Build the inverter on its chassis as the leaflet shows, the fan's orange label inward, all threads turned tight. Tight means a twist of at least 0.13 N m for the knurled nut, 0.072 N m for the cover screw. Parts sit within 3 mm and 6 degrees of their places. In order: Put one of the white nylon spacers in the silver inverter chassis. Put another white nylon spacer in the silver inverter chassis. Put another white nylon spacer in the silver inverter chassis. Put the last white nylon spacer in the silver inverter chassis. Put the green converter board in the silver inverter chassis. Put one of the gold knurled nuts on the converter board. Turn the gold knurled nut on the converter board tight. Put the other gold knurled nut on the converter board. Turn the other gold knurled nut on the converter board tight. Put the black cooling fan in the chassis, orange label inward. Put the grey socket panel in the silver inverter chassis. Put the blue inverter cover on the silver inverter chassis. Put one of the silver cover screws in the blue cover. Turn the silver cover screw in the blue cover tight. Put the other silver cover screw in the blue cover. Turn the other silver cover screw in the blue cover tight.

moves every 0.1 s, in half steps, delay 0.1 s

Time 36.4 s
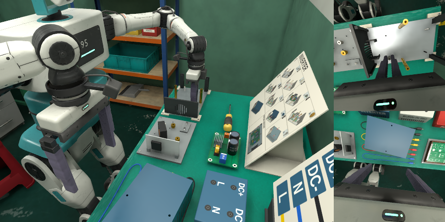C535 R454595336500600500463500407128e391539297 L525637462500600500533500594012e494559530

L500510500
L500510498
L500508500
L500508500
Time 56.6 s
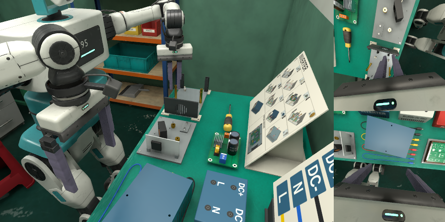C535 R454595336500600500463500407128e391540297 L503611451500600501401500485019e497549525

L478500434500414500500e527478434
L478500434498412500500
L480500434498412500500
L480500434498412500500
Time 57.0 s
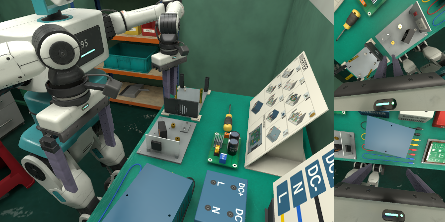C535 R454595336500600500463500407128e391540297 L498611436500600501431501428019e504545510

L478500434500414500500
L478502434500414500500
L478504434500412500500
L478508434498412500500e501484433
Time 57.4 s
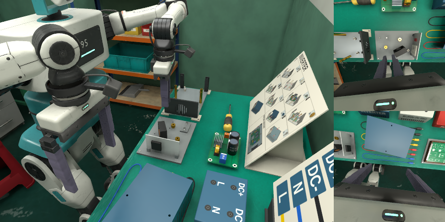C535 R454595336500600500463500407128e391540297 L494612421500600501489501401019e507543495

L478512434498414500500
L480520434500416500500
L481542440500422500500
L484562449498432500500
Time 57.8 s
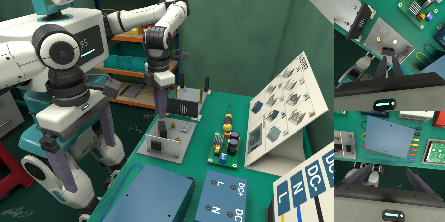C535 R454595336500600500463500407128e391540297 L489614406499600501552501415019e507541479

L491576470498460500500
L497580491498486500500
L500564500
L500538500
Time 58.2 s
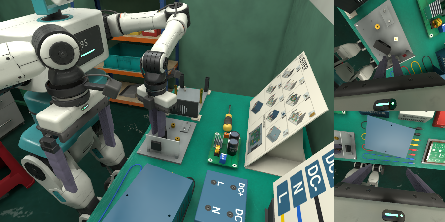C535 R454595336500600500463500407128e391540297 L487630399499600500577501436019e507548470

L500518500
hold
hold
hold
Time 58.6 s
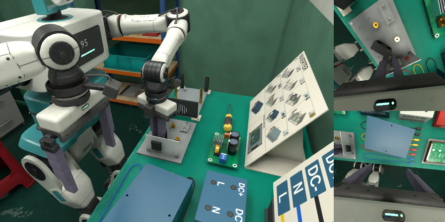C535 R454595336500600500463500407128e391540297 L487636399499600500577500436019e507551470

L500508500
L500518500
L500522500
L500520500
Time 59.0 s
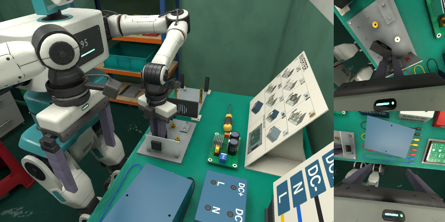C535 R454595336500600500463500407128e391540297 L487638399499600500577500436019e507552470

L500512500
hold
hold
L500500500500500500490
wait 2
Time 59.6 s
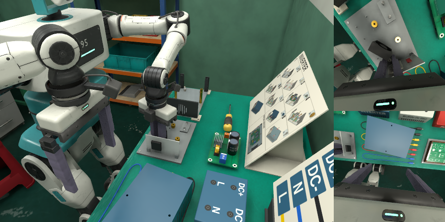C535 R454595336500600500463500407128e391540297 L487640399499600500577500436019e507553469

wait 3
L500500500500500500496
hold
hold
L500488500
L500472500
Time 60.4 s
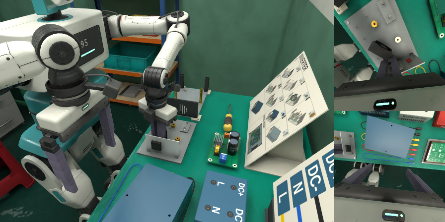C535 R454595336500600500463500407128e391540297 L487640399499600500577500436012e507553469

L500446500
L503424507
L513412522
L522416540e499450553
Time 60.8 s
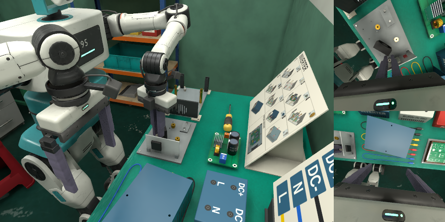C535 R454595336500600500463500407128e391540297 L488627400500600499577500436012e507547471

L534438564502498500500
L543464582
L550484591502498500500
L552496594502498500500
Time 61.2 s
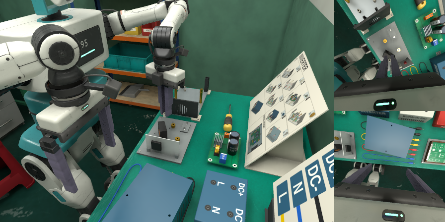C535 R454595336500600500463500407128e391540297 L496615416500600499577500437012e507540487

L552502594502498500500
L552502594502498500500
L550500593500496500500
L550500593
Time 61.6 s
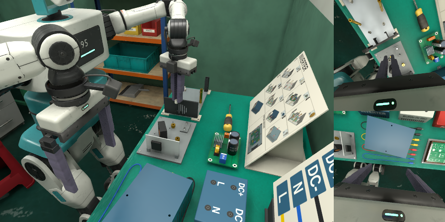C535 R454595336500600500463500407128e391540297 L506615437499600500578500438012e504543509

L552500594502498498500
L552500594502498498500e462508569
L552500594e459508566
L552500594502498500500e460510558
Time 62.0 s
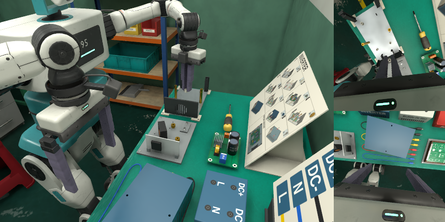C535 R454595336500600500463500407128e391540297 L517615457500600500579500439012e495546527

L552500594502496500500
L552500592
L550502593500498498500
L550508591500498498500
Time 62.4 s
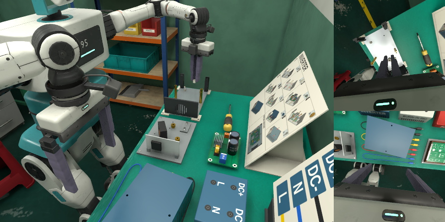C535 R454595336500600500463500407128e391540297 L528615478499600500581500441012e486549539

L547530585502498498500
L539552571
L524570540
L508578513500498498500
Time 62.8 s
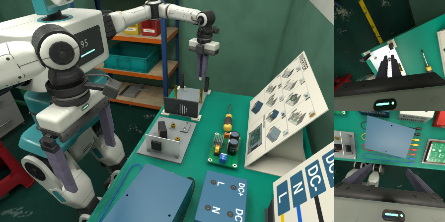C535 R454595336500600500463500407128e391540297 L537623496499600500581501442012e481553544

L500562500
L500538498
L500516500
hold
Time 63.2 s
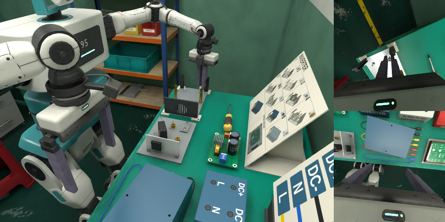C535 R454595336500600500463500407128e391540297 L537635496500600500582500442012e481555544

hold
hold
L500502498
L498506498
L498510500
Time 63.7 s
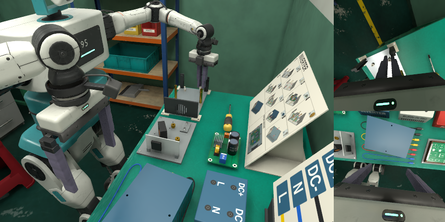C535 R454595336500600500463500407128e391540297 L537635496500600500582500442012e481556544

L500512500
L500512500
L500512500
L500512500
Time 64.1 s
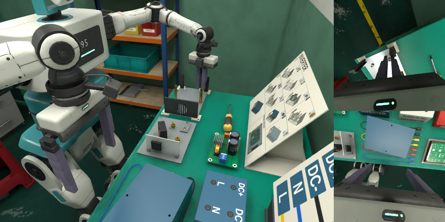C535 R454595336500600500463500407128e391540297 L537638496500600500582500442012e481556544

L500510500
L500510500
L500510500
L500508500500500500510
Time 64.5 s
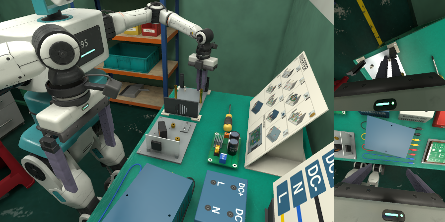C535 R454595336500600500463500407128e391540297 L537640496500600500582500442012e481557544

L500504500500500500507
hold
hold
hold
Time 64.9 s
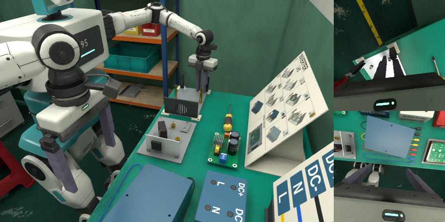C535 R454595336500600500463500407128e391540297 L537641496500600500582500442019e481557544

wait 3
Re500500500 L500488500e500490500
L500470498500500500503
L502446488
L502432476500498502511
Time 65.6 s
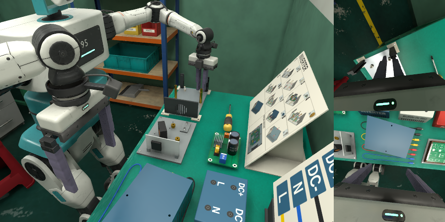C535 R454595336500600500463500407128e391540297 L537638496500600500582500442019e481555544

L504430448500496502500
L504438424500494500515
L507456408500492500500
L506474400500492500511
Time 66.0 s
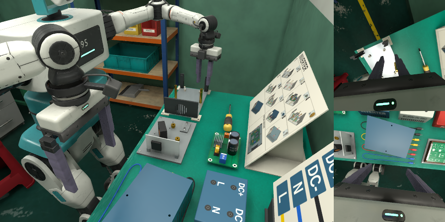C535 R454595336500600500463500407128e391540297 L538623485500600500583500445040e486552539

L507490396500492500500e550478429
L507496394500492500510
L509498394500492500500
L507500394498492500511
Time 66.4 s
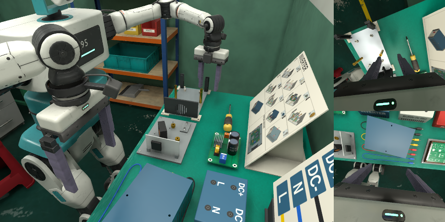C535 R454595336500600500463500407128e391540297 L540619463500600501587500450061e498547524

L507500394498492500500
L507500394498492500510
L507500396500492500500
L507500396500492500511
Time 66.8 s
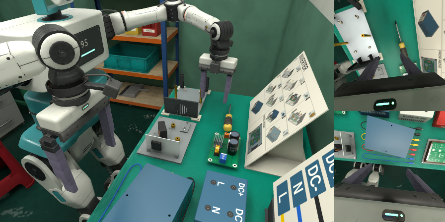C535 R454595336500600500463500407128e391540297 L542619439499600500590501455082e506547504

L509500394498492498500
L509502394498492498510
L507502394498490498500
L507502398498492498507
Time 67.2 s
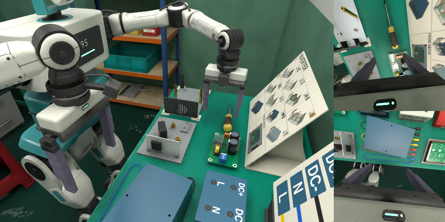C535 R454595336500600500463500407128e391540297 L544620416499600500592501461103e508548481

L508510412500494500500
L507518430500494500500
L505526460498496498500
L504526488
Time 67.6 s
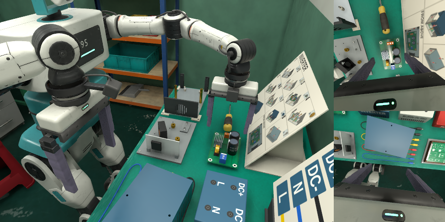C535 R454595336500600500463500407128e391540297 L546622396498600501594502467110e504551458

L504516501
L502506502
hold
hold
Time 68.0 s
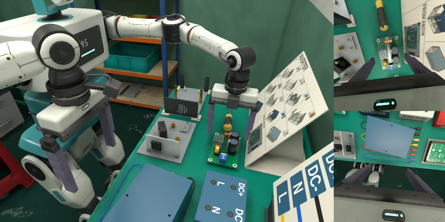C535 R454595336500600500463500407128e391540297 L546626395500600500594500467110e504553457

L502510500
L502522500
L500538500
L500548500
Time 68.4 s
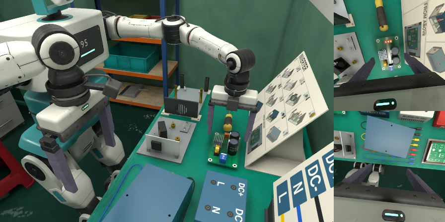C535 R454595336500600500463500407128e391540297 L546628395500600500594500467110e504555457

L500552500
L500550500
L500540500
L500528500
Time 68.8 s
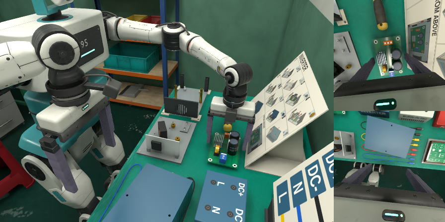C535 R454595336500600500463500407128e391540297 L546639395500600500594500467110e503560456

L500514500
hold
hold
L500500500500500500482
hold
